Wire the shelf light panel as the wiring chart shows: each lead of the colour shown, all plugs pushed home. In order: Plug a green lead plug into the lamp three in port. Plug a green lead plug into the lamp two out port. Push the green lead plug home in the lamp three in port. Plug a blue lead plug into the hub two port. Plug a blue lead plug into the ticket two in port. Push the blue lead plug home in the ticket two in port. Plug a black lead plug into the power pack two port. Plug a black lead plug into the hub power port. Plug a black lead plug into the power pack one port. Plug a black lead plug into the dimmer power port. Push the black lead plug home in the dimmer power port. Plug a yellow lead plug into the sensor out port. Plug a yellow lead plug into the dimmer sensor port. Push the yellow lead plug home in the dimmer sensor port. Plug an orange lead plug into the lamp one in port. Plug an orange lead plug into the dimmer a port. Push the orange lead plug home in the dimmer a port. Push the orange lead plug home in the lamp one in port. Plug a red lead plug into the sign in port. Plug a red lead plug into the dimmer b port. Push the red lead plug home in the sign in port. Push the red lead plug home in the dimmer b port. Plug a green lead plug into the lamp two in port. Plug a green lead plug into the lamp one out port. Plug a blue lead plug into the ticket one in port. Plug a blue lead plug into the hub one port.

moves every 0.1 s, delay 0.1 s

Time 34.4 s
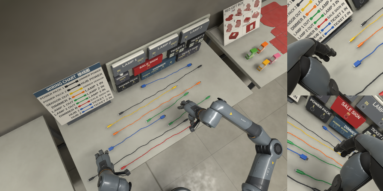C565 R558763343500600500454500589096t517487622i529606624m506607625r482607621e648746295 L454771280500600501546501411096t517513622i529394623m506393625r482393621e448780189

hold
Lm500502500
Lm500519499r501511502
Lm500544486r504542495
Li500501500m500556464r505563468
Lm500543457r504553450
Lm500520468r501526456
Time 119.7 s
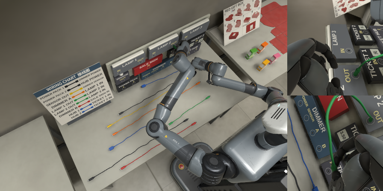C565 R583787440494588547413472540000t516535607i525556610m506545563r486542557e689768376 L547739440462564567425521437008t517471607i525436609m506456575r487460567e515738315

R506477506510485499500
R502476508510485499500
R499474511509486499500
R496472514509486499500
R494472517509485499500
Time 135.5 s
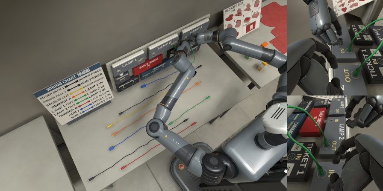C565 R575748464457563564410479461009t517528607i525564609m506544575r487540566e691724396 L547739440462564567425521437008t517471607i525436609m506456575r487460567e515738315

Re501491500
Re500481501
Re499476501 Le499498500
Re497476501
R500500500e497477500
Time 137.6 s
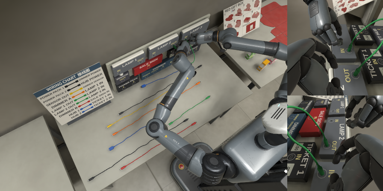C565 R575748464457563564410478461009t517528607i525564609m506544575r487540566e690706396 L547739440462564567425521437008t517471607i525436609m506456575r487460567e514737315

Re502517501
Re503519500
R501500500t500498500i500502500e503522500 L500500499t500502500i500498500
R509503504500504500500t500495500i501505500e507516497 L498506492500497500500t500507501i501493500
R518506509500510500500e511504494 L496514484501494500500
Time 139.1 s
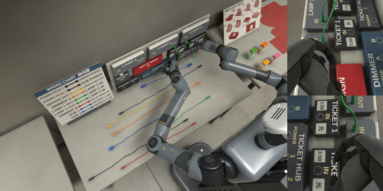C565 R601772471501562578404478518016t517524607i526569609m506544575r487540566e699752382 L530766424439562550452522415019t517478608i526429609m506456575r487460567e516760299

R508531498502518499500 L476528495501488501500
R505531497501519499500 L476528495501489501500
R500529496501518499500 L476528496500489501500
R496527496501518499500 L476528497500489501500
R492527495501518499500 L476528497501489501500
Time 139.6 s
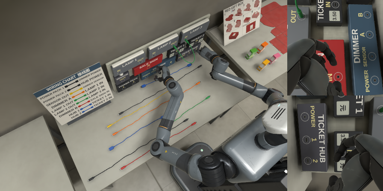C565 R606789470528561574416478550016t517524607i526569609m506544575r487540566e687772374 L516782421429560536471522407019t517478608i526429609m506456575r487460567e521768296

R486525493501518499500 L476528497501489501500
R478521491501518499500 L476528496500489501500
R469517491501518500500e449506504 L477527495500489501500
R465511491501515500500 L480524495500490501500
R465505491500512499500 L485519496500493501500
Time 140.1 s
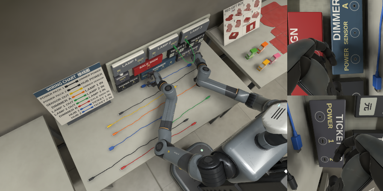C565 R598802465553559561438478575016t517524607i526569609m506544575r487540566e664780372 L502797418422559520492523403019t517478608i526429609m506456575r487460567e527772297

R476501493500508499500 L491511497500496501500
R490499497 L497504498
hold
R501500500
hold
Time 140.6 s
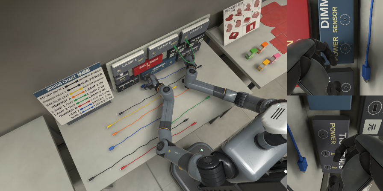C565 R587803462561558554448478582016t517524607i526569609m506544575r487540566e649779373 L498803417420558515499523403019t517478608i526429609m506456575r487460567e529773298

hold
L499500500
R500501500
hold
R499500500
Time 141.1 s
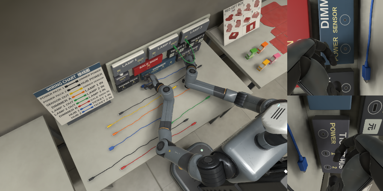C565 R587803462561558554448478582016t517524607i526569609m506544575r487540566e649779373 L498803417420558515498522403019t517478608i526429609m506456575r487460567e529773298

hold
hold
R500513505500496500500t500499500i500501500 L495512503500504500500
R499526510500493500500 L491524506500509500500
R499532510500493500500 L491530506500509500500e496497500
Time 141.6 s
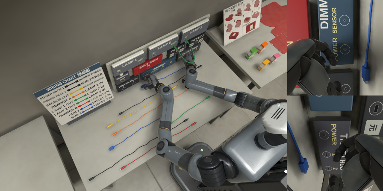C565 R587806463559558556446478581017t517523607i526569609m506544575r487540566e649779373 L497805418420558517496523403019t517478608i526429609m506456575r487460567e528773298

R499531508500494500500 L493529505500507500500
R500525504 L496523503
R501516501 L500515501500502499500
R500507500500499501500 L501507500
R500502500
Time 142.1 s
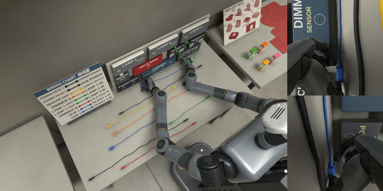C565 R587820467555558560439478576018t517523607i526570609m506544575r487540566e649779373 L494818420423559525486522404019t517478608i526429609m506456575r487460567e529772299

hold
hold
hold
R500500498500501500500 L501501500
R499500496500502500500 L502502500
R498502496500502500500t501500501 L502503499
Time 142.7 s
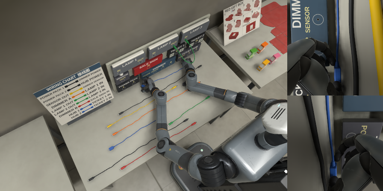C565 R587820467554559560439478576018t517523607i526570609m506544575r487540566e650780373 L494819420423559525486522404019t517478608i526429609m506456575r487460567e529772299

R498503498 L501503499t501500500
R499503499t502499501 L500503500
hold
hold
Rt503502500i500497499 Lt502498501i500503500
Rt502504500i500495500 L500502500501500500500t502496501i500505500
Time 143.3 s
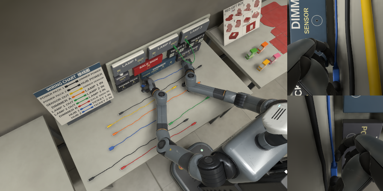C565 R586821465555559559441478577017t516524608i526570609m506544575r487540566e648780372 L495819420423559525486522404018t516478607i526429609m506456575r487460567e529773299

Ri500495500
Ri500495500 Lt502496500i500505500
Rt501502500i499495500 Lt502498499i500504499
Rt501502500i499495500 Lt503488495i499512494m500500497r500500498
Rt501503500i499495500 Lt504479491i499519489r500500497
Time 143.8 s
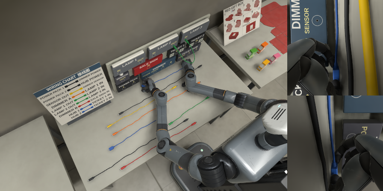C565 R586821465555559559441478577010t516527608i525563609m506544575r487540566e648780372 L495819420423558525486523404012t516474608i526436609m506456575r487460567e529773299

Rt501503500i499495500 Lt504478490i499519488m500500497
Rt501503500i500494500 Lt504478490i499518490m500500497r500500497
R501503500t501503498i499495497 Lm500500497r500500497
Rt502512494i499487492m500500497r500500498 Lt504478489i498519489m500500497
Rt504521489i499481486r500500497 Lt505479488m500500497r500500497
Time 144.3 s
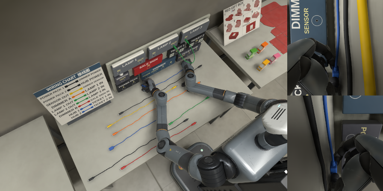C565 R586820465555559559441477577006t517529608i525559610m506544575r487540566e648780372 L495819420423558525486523404004t516469607i525440607m506456570r487460562e529773299

Rt504523488i498480486m500500497 Lm500500497
Rt504524487i498478485m500500497r500500497
Rm500500497r500500497 Lt505479487i499520487m500500497r500499497
Rm500500497
Rm500500497r500500497
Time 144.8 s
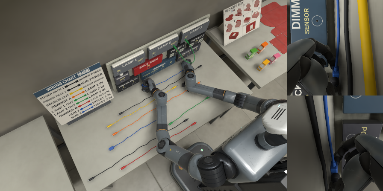C565 R586821465555559559441477577005t516530608i525559609m506544570r487540562e648780372 L495819420423558525486523404004t516468608i525440608m506456566r487459559e529773299

Lm500499498r500499499
Rt505524486m500500497r500501497 L501500497
L503499494
Rm500500497r500501498 L504498493t504482490i499517490r500499499
L505498493t503487492i499513493m500499499r500499498
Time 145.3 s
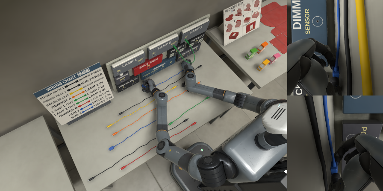C565 R586821465555559559441477577004t515531608i525559609m506544566r487541558e648780372 L495819418423559525486523404004t516468608i525440608m506455563r487458557e529773297

L505499493t502491495i499509496
Rt506524486m500501499r500501499 L504501492t502492495r500499500
L504502492i499508496r500500501
L504502494t502493497i500506497
L503502497t501497499i500502499r500500499
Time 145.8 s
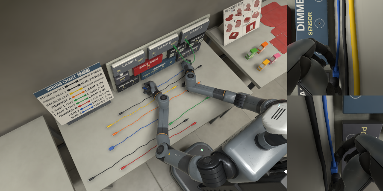C565 R586821465555559559441477577005t515531608i525559609m506545563r486542557e648780372 L498819414423558525486523404005t516469607i525441608m506454562r486457556e528775292

L501501499t500500501i500499500r500500499
Lt500501500i500498500
Lt500502500i500498500
Lt500503500i500498500
Lt500506500i500494500m500501503r500501502
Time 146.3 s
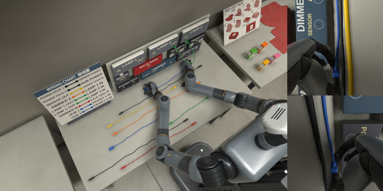C565 R586821465555559559441477577005t515531608i525559609m506545563r486543556e648780372 L499819413423558525486523404008t516471607i525438608m506454562r486457555e528776291

Lt501505500i501494500m500502507r500503506
Lm500500507r500503507
Lm500500506r500502507
Li500499501m500500506r500500506
Lt502501501
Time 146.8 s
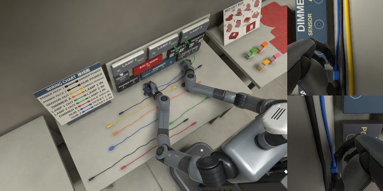C565 R586821465555559559441477577005t515531608i525559609m506545563r486543556e648780372 L499819413423558525486523404016t516476607i526432608m506455569r487460562e528776291

Lm500501503r500500503
Lm500500502
Lm500500501
L500500500
L500492500
L500482501
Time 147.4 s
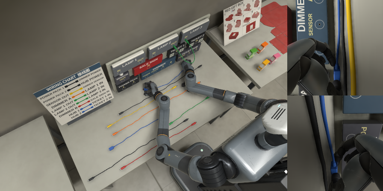C565 R586821465555559559441477577005t515531608i525559609m506545563r486543556e648780372 L499819413423558525486523404016t518476608i526431609m506456575r487460567e528776291

L500473501
L500468501t499500500
L500471500e489492498
L501478500
L501489500
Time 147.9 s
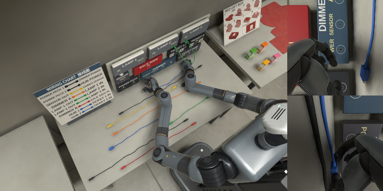C565 R586821465555559559441477577005t515531608i525559609m506545563r486543556e648780372 L499804413423558526485523404016t517477608i526431609m506456575r487460567e523773289

L500497501
hold
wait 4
L501501501
hold
hold
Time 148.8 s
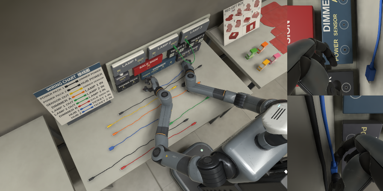C565 R586821465555559559441477577005t515531608i525559609m506545563r486543556e648780372 L500802413423558526486523404016t517477608i526431609m506456575r487460567e523772289

hold
L499500501500496500500
L499500502500491500500
L500500502500487500500
Rt507524486 L500501502499485500500
L500501502499484500500
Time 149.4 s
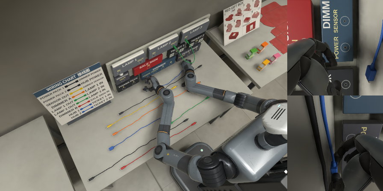C565 R586821465555559559441477577005t515531608i525559609m506545563r486543556e648780372 L499802413420558516497523403016t517477608i526431609m506456575r487460567e526773293

L500501502500484501500
L500500501500487501500
L500500501500491500500
L500500501500495500500
hold
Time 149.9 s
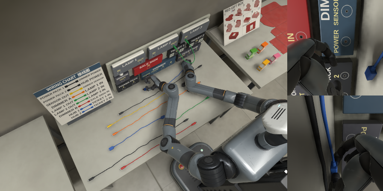C565 R586821465555559559441477577005t516531608i525559609m506545563r486543556e648780372 L499802413419558495522523405016t517477608i526431609m506456575r487460567e534773303

hold
L499514500
L499527500
L499532500
L499530500
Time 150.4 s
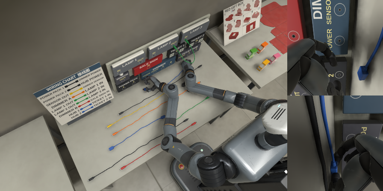C565 R586821465555559559441477577005t516531608i525559609m506545563r486543556e648780372 L499808412419558494524523406016t517477608i526431609m506456575r487460567e536774304

L499523500500501500500
L500515500
L500508500
hold
hold
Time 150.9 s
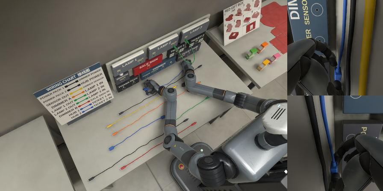C565 R586821465555559559441477577005t516531608i525559609m506545563r486543556e648780372 L498819412419558494523523405016t517477608i526431609m506456575r487460567e538774305

hold
L501503500500502500500
L502505500500504500500t500497500i500503500
L502504500t501495500i500505500
L501503500500502499500i500505500
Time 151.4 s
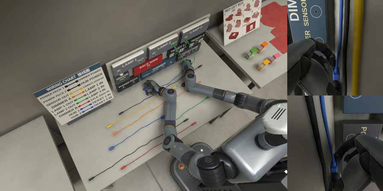C565 R586821465555559559441477577005t516531608i525559609m506545563r486543556e648780372 L499820412419558497520523405014t515475608i526433609m506456575r487460567e538775304

Li500505500
L499503500500500500500i499506500
Lt501498500
Lt501497500i500506500
Lt501497500i500506500
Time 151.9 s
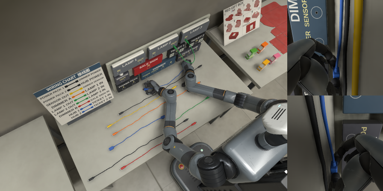C565 R586821465555559559441477577005t516531608i525559609m506545563r486543556e648780372 L499819412419558498519523405007t517471608i525439610m506456575r487460567e537775304

Lt501498498i500505497
Lt502488494i499512492m500500497r500499498
Lt503479489i498519486r500500497
L500503500t504477488i499520486m500500497
Lt504476487i498522485m500500497r500500497
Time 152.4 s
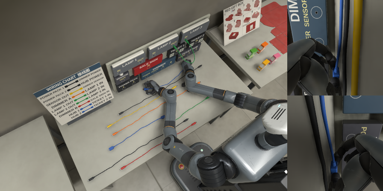C565 R586821465555559559441477577005t516531608i525559609m506545563r486543556e648780372 L499820412419558498519523405005t517470607i525441608m506456572r487460564e537775304

Lm500500497r500500497
Lm500500497r500500497
Lm500500497r500500497
hold
Lm500500497r500499497
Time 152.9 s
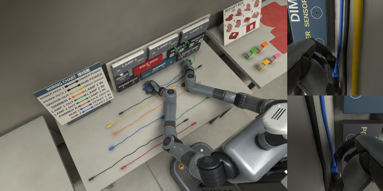C565 R586821465555559559441477577005t516531608i525559609m506545563r486543556e648780372 L499819412419558498519523405004t515469607i525441609m506456568r487460560e537775304

R501501500 L500502500
R502492496500497500500 L505492498499502500500m500500497r500499498
R504480490500493500500 L511481495499505500500e488503485
R506468482500488500500t506521487i499481488 L517469492500507500500t506478487i498521485m500499498r500499499e484503480
R509464475500485500500t505517491i499485492m500500499r500501499 L523464490500509500500t505482491i498518489m500499498r500499498e486503478
R510466472500483500500t504513493i499488494 L525467489500510500500t505486494i499514492m500499498
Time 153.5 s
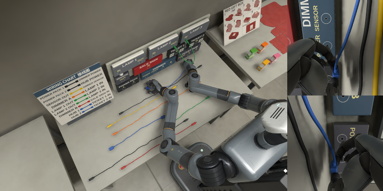C565 R587813461549559565433478571005t517531608i525559609m506545563r486543556e658782371 L504812411419558503512522403004t515469608i525441609m506456564r487458557e533776298

R510470472500483500500t505516491i499486492e546495494 L526471489500511500500t505485493i499515491r500499499
R510474472500483500500t505518490i499484490 L525475489500511500500t505483491i499517489
R509477472500483500500t505520489i499481488m500500501r500500501 L525478489500510500500t505480489i499519487m500500501
R509479473500483500500t505522487i499479486 L526479490500510500500t504481490
R509480473500483500500t505524485i498478484 L526480490500511500500t504485493i499514491m500499500
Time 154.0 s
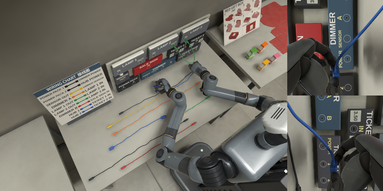C565 R591797446525559577414478545005t518531607i525559610m506545562r486544556e683779367 L518796405421558520492523403005t516469608i525442609m506455562r486457556e528777287

R508481475500483500500 L525481490500511500500t503489495i499511494m500500499
R507482477500483500500 L525483489500511500500i499511493m500501500
R506482479500483500500 L525483489500510500500m500501501e492496491
R504483481500482500500t505523487i499479486 L526483489500510500500
R501483485500482500500t505523486 L526483490500511500500
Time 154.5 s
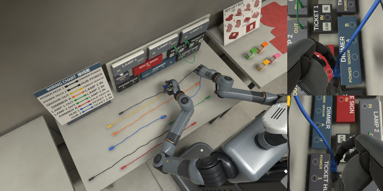C565 R594786432499559581404478514005t517531607i525559610m506545563r486544556e703767365 L533786400427558536472523407005t516470608i525442609m506455563r486457556e524777281

R499483490500484500500t505524485i498477484 L524484490499511500500
R496485496500486500500t505522486i499479485 L521485492499509500500
R494487501500489500500t504518490i499482489m500500499r500500499 L516487494500506500500
R496492502500494500500t503514492i499486492m500501498r500500498 L509492497500504500500
Rt503511494i499489494m500500499r500500499
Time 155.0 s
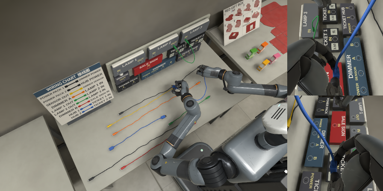C565 R592778428476559577403478486005t517531608i525559610m506545563r486544556e712750370 L545777395434558548456522413005t516470608i525442609m506455563r486457556e521775278

hold
Rr500500501
hold
hold
R500501501
hold
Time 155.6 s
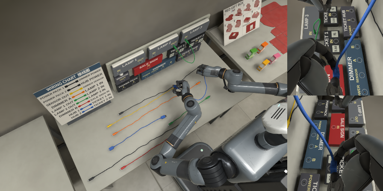C565 R592777428475559577404478485005t517530607i525559609m506545562r486544556e712749370 L546777395435558549454522414005t516470608i525442609m506455563r486457556e521774278

hold
hold
B499500498
B497500492
B493500482
B489500471
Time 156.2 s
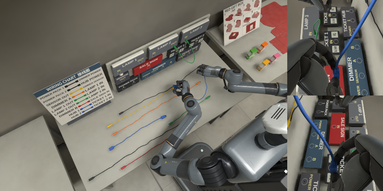C565 R593777428475559577403478486005t517530607i525559609m506545562r486544556e713749369 L547777396436558549454522414005t516470608i525442609m506455563r486457556e521774278

R503499499 L502499499 B485501462
B482501454
B479501448
R501500499 B477501442
L501499499 B474502435
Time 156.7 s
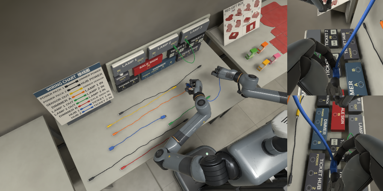C565 R621777424487559580402478500005t517530607i525559609m506545562r486544556e730749347 L570777399444558559441522422005t516470608i525442609m506455563r486457556e526774287

B472502429
R501499499 L502499499 B470502427
B469502425
B469502421
B468503420
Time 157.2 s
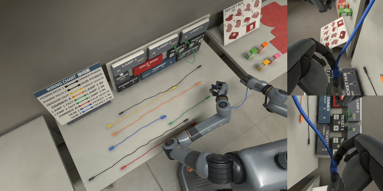C565 R667777406509559580406478527005t517530607i525559609m506545562r486544556e751749303 L611777395461558572422522441005t516470608i525442609m506455563r486457556e539775299

Rt502512495m500500501 B468503420
B469503423
B470502427
B471502431
B473502434
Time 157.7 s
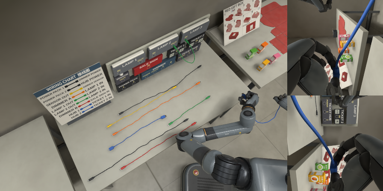C565 R710777372533559574419478554005t517530607i525559609m506545563r486544556e760749248 L654777378485558580408522467005t516470608i525442609m506455563r486457556e556775309

B475502438
B478502445
L499500501 B481502453
B484501461
R499500502 B487501470
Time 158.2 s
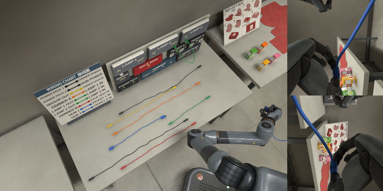C565 R735777338549559565433478571005t517530607i525559609m506545563r486544556e755749206 L682777357504558581403522489005t516470608i525442609m506455563r486457556e571775313

L499501501 B491501478
R499501501 B495501485
R499501502 L499500502
L499500502 B506501502
R500500501 B516501510
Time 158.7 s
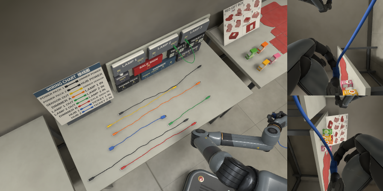C565 R740777327553559561438478575005t517530607i525559609m506545563r486544556e751749194 L689777350509558581402522496005t516470608i525442609m506455563r486457556e575774313

B527501517
B536501521
B544501526
R500501502 B552502532
L499500501 B558502538
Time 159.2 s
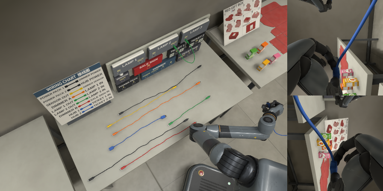C565 R737777350548559565432478570005t517530607i525559609m506545563r486544556e759749219 L684777369503558581403522488005t516470608i525442609m506455563r486457556e573774323

B562503542
B564503544
R499500501 B565503545
B565503543
B563502542
